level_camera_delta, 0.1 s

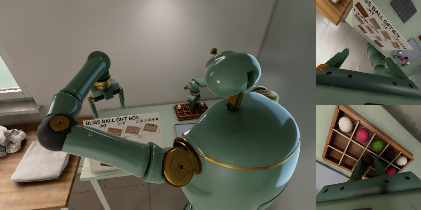R 243 832 1060, 0 100 1, 59 -1 80, 31. L -223 458 582, 0 100 0, 81 0 58, 110. Base. Camera 891, -2 61 79, 100 3 0

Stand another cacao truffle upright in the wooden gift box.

R500510500500500500497 L500500500 B500500500
